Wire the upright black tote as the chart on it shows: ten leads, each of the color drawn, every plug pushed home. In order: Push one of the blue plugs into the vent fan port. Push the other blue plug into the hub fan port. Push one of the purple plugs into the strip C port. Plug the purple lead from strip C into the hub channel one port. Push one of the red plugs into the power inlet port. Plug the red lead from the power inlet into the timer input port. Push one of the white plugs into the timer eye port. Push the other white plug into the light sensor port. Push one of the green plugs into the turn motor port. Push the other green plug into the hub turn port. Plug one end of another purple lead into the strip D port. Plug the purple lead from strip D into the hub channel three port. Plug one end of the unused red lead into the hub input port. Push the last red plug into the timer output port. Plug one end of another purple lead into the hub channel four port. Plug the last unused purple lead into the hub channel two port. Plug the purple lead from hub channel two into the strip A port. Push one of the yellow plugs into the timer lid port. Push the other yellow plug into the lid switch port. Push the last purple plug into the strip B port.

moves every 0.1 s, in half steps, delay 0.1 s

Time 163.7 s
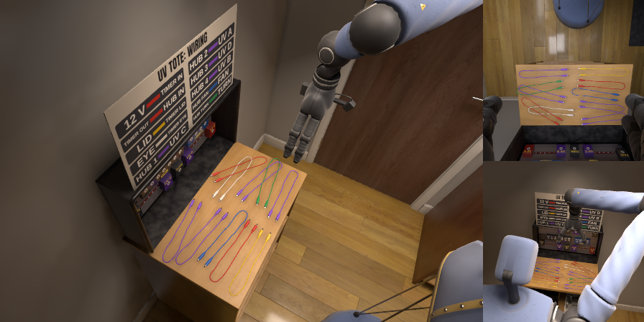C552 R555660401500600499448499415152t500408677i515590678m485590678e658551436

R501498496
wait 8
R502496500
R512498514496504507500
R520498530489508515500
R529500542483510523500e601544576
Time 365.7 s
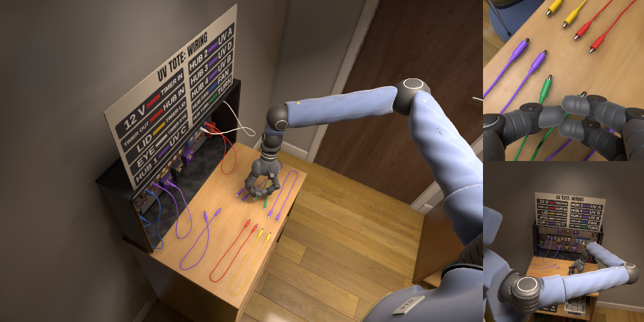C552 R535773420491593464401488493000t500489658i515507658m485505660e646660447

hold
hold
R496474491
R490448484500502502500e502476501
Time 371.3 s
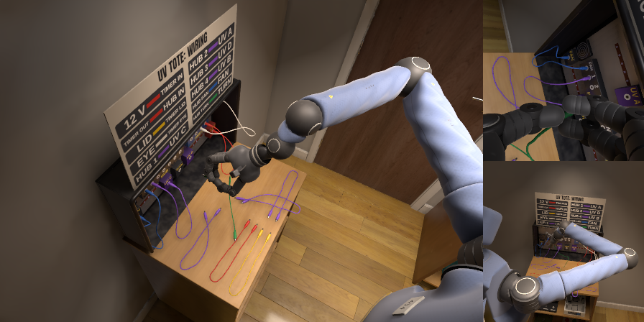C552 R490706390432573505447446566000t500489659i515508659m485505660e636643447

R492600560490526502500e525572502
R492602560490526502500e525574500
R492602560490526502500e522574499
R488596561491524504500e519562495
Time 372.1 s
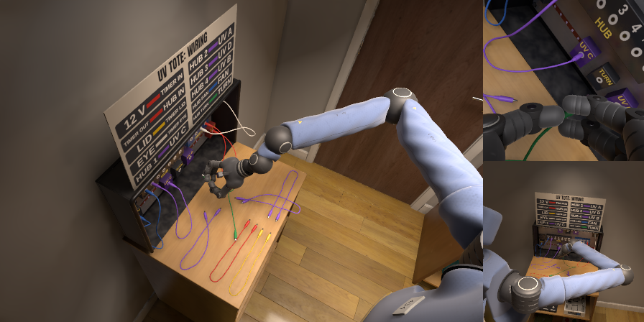C552 R483751418435574517475458587000t500489659i515508659m485505660e639671446

R424558550499510502500e441538488
R428546543e446530489
R446532530e458524490
R462518520e471516493
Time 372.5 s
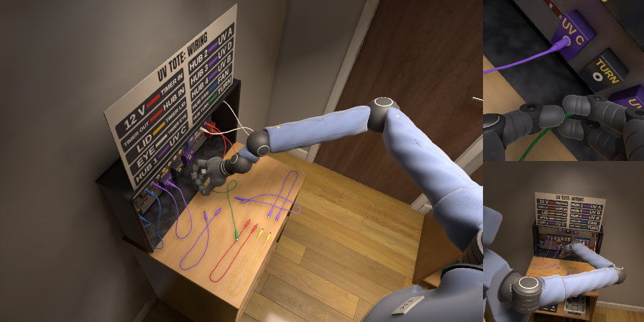C552 R469765429436574520482460590000t500489659i515508659m485505660e628679444

R480504509e487506497
R492496502500500502500
hold
R500496498
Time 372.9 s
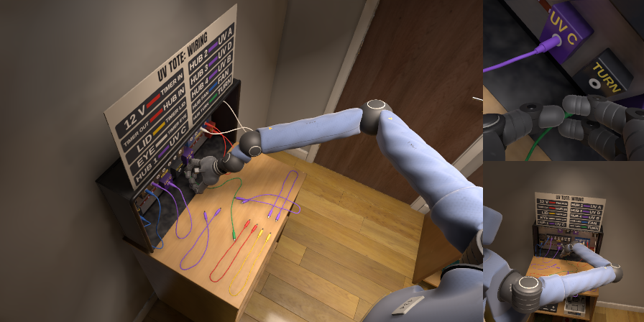C552 R464768432435573520482460590000t500489659i515508659m485505660e624680443

hold
hold
R500496498
R500496500
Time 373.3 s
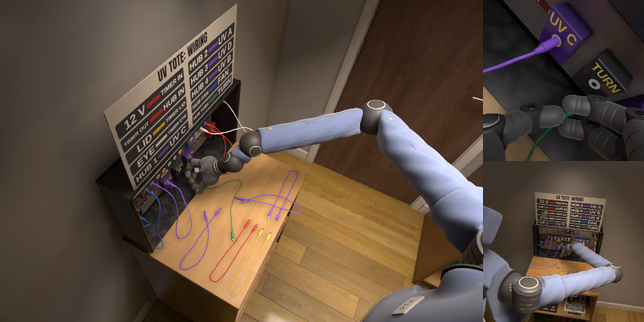C552 R464768432435573520482460590000t500489659i515508659m485505660e624680443

hold
hold
hold
R498496499
R494496500502498500500
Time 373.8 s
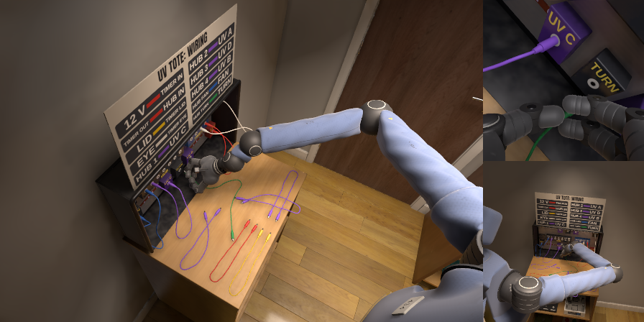C552 R464768433435573520482460590000t500489659i515508659m485505660e624680443

R490496500504496499500
R488496501
R490496500502498500500
R494496500
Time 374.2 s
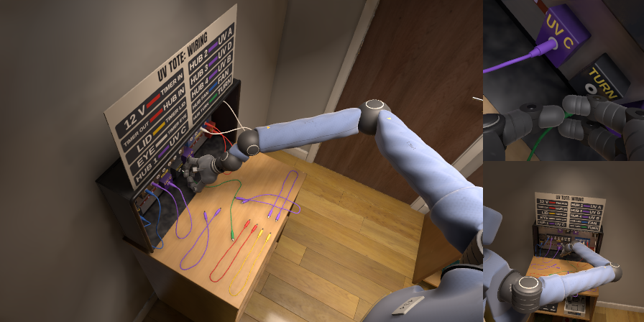C552 R461768434435573520480458589000t500489659i515508659m485505660e622680442

R494496500
R492496500
R492498500
R492498502
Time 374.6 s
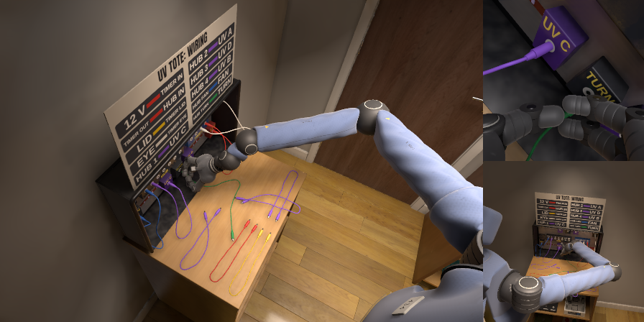C552 R460768434435573520480458589000t500489659i515508659m485505660e621680442

R492496502
R501496498
hold
hold
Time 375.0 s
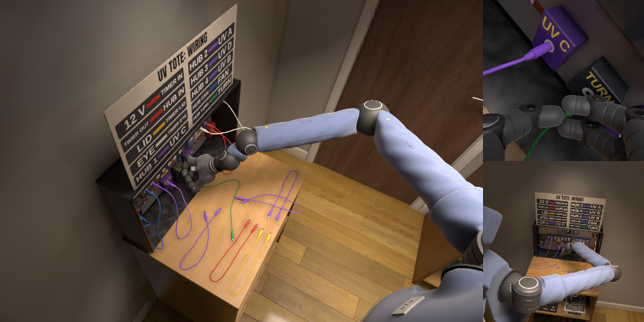C552 R460768434435573520480458589000t500489659i515508658m485504660e621681442

hold
hold
hold
R503496495
R504496493
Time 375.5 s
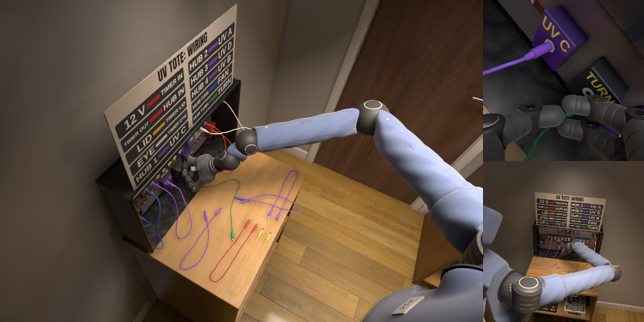C552 R460768434435573520480458589000t500489659i515508659m485504660e621681442

R501502489
R495504487
R491502490
R491498498
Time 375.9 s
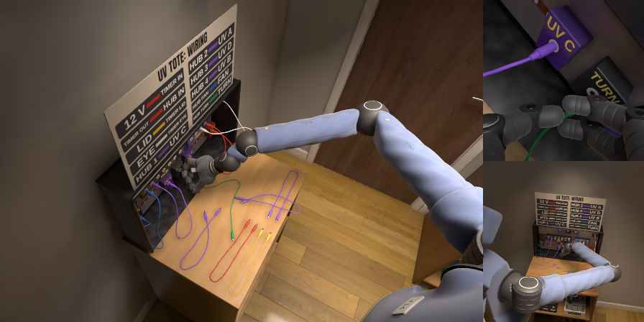C552 R460769433435573520480458589000t500489659i515508659m485504660e620681442

R492490502
R495484503
R495482505
R497484503
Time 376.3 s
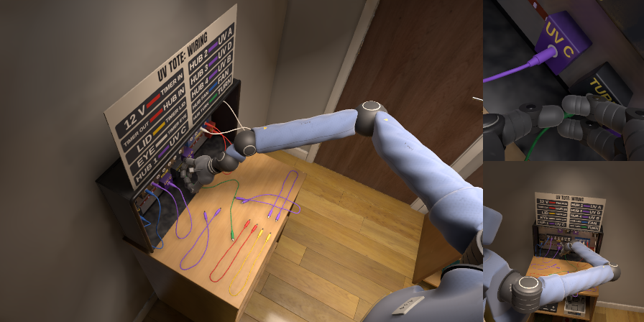C552 R459768433435573520480458589000t500489659i515508659m485504660e619681442

hold
hold
hold
R500484502498506509500
